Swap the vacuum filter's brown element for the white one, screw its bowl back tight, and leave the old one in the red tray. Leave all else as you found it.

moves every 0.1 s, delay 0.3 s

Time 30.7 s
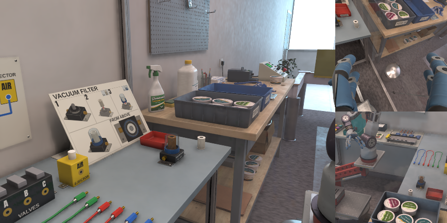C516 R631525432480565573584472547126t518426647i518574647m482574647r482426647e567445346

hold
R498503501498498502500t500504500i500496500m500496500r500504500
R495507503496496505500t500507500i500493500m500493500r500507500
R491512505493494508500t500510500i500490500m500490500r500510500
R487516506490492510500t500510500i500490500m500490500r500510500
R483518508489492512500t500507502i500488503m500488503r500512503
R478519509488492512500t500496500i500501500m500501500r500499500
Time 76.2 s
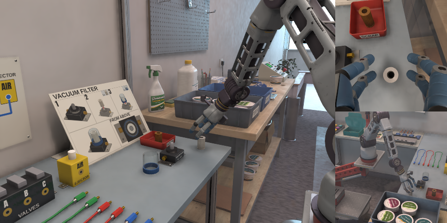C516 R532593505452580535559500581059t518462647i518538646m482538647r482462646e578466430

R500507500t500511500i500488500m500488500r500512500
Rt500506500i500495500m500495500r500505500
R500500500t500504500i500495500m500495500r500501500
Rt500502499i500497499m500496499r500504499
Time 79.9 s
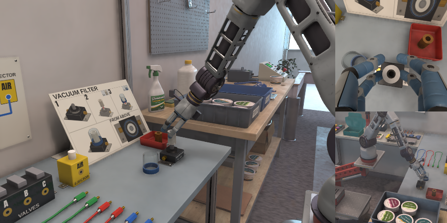C516 R500583479445581521535500594020t518482646i518518646m482521647r482479647e566458414

R500506500
R500505500m500476491r500524491
R500505500
R500505500m500475490r500525490
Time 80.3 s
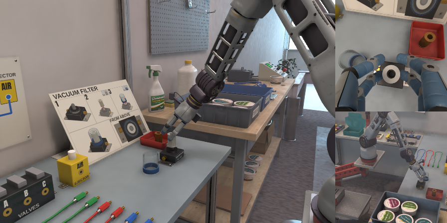C516 R500585479445581521535500594020t518482646i518518646m482521647r482479647e565460416

R500506500
R500506500m500474489r500526489
R500505500r500527489
R500500500m500473489
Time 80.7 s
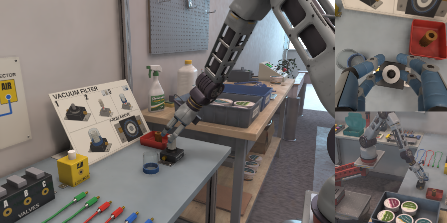C516 R500587479445581521535500594020t518482646i518518646m482521647r482479647e565461417

Rr500527489
Rm500472489r500528489
hold
Rm500471488r500529488
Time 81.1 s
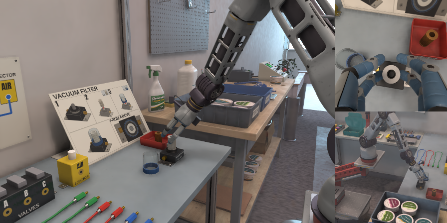C516 R500588479445581521535500594020t518482646i518518646m482521647r482479647e564461417

hold
Rt500497500i500504500m500473488r500527488
Rt500493500i500507500m500477489r500523489
Rt500490501i500510501m500481491r500519491
Rt500489500i500511500m500486492r500514492
Rt500489500i500512500m500492494r500508494
Rt500489500i500512500m500498496r500502496
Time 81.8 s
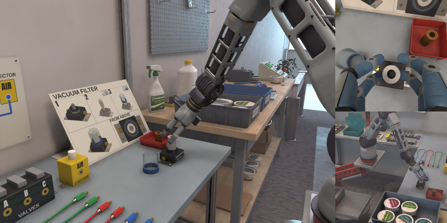C516 R500588479445581521535500594026t518479646i518521646m482521647r482479647e564461417

R500498500t500489500i500512500m500504498r500496498
R501491500t500489500i500512500m500512501r500488501
R500482499t500489500i500512500m500519502r500481502
R497476496498500498500t500489500i500512500m500525503r500475503
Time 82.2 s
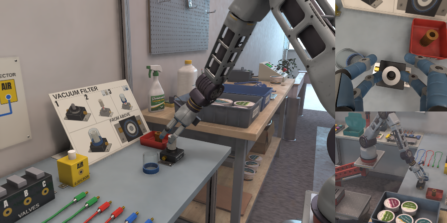C516 R500588479445581521535500594053t518465647i518534647m482522644r482478644e564461417

R494476492497499495500t500491500i500509500m500521502r500479502
R491482489497499492500i500506500m500514501r500486501
R489489486496498490500
R487495485496497488500
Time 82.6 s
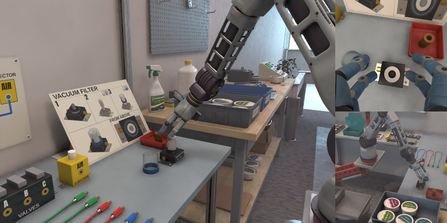C516 R500582478446582520535500594081t518451647i518548647m482540645r482460645e566458413

R487498483496497486500
R485500482495496485500
R485501481495496485500
R485501481496496485500
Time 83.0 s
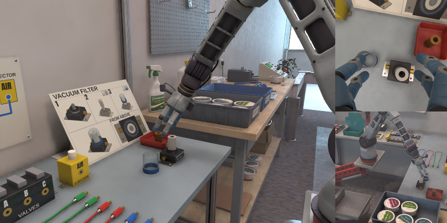C516 R496576472457589514532500595092t518446647i518554647m482553647r482447646e564456408

R485502481496495485500
R485504482496494486500
R486510483497495486500
R488520486498496488500
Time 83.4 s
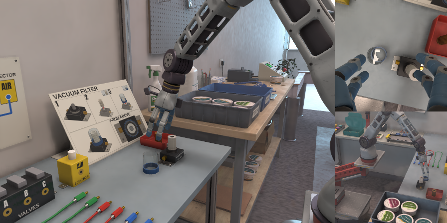C516 R490577464476597506526500596092t518446647i518554647m482554646r482447646e557458406

R491528489498496491500
R495526494
R498519498
R500510499500500500500
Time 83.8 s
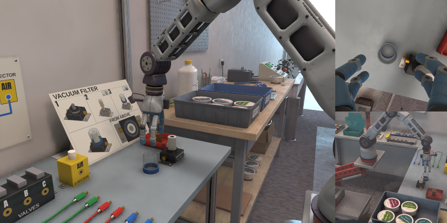C516 R485581457496600501519500598092t518446647i518554647m482554646r482447646e546464406

R500504499
hold
hold
R500506500t500506500i500499500m500498500r500503500
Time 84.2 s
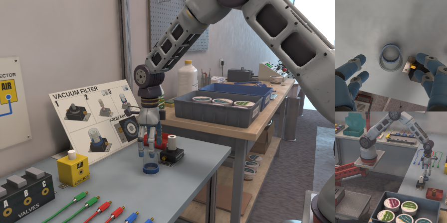C516 R483590455500600500517500599092t518446647i518554647m482554646r482447646e542468408

R500514500t500509500i500495500m500494500r500506500
R499522500t500512500i500492500m500491500r500509500
R500525500t500509500i500489500m500489500r500511500
R500523501i500489500m500488500r500511500
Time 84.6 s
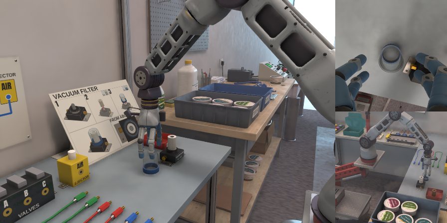C516 R483591455500600500517500599089t518449647i518553647m482553646r482448646e541468409

R500516500t500503500i500488500m500488500r500512500
R500508500t500503500i500488500m500488500r500512500
Rt500506500i500488500m500488500r500512500
Rt500508500i500488500m500488500r500512500
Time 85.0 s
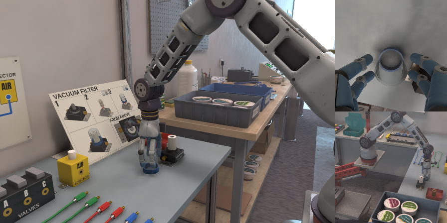C516 R483601455500600500517500599066t518459647i518542647m482540646r482460646e538473411

Rt500510500i500495500m500495500r500505500
Rt500511500i500500499m500501500r500499500
Rt500505499i500490498m500490498r500510498
Rt500515495i500470490m500471490r500528491
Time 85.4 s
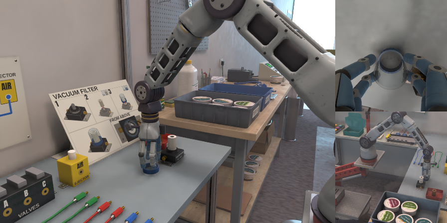C516 R483602455500600500517500599047t518467647i518530647m482529647r482470647e537474412

Rt500526489i500455479m500456479r500542481
Rt500530487i500454476m500455476r500546477
Ri500457478m500457478
R499499500
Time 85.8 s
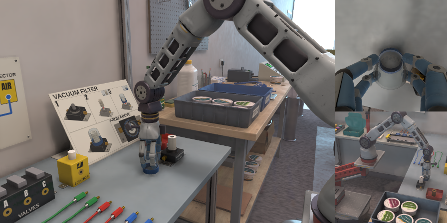C516 R483602455500600500517500599042t518470647i518528647m482527646r482471647e537474412

R499493500500496500500
R500485500500492500500i500457478
R501475500500487500500
R500467500500483500500
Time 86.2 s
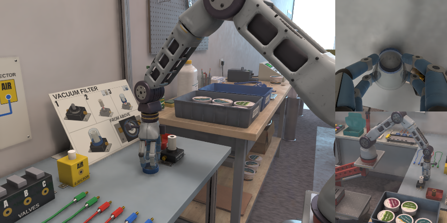C516 R483602455500600500516500599040t519471646i518527646m482526646r482471646e537474412

R500463500500481500500
R500463500500481500500
R501464501500481500500
R503466503500481499500
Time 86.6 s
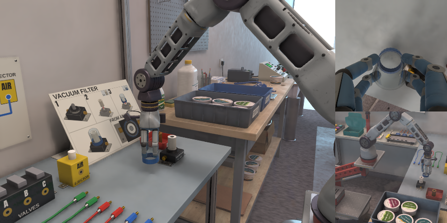C516 R483590455500600500495500600040t519471646i518527646m482526646r482471646e541469409

R509473511500481499500
R516482519500480500500
R524491529500480500500
R529497535500481500500
